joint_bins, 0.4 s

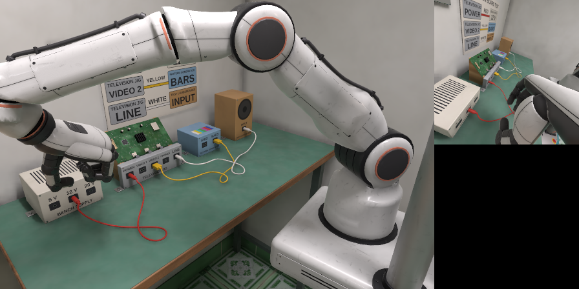R joints -51 43 63 -74 124 113, 555 385 148, 28 -3 -96, -14 -99 -1, 22, tips 24 36 155, 24 97 156, 9 62 106, -14 57 94, -31 55 84. Torso joints 464. Base. Camera -51 656 508, 57 -71 -41, -78 -63 0

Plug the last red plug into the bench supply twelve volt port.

126 123 131 127 131 127 42 128 128 128 128 128 128 128 128 128 128 128 128 128 128 128 128 128 128 128
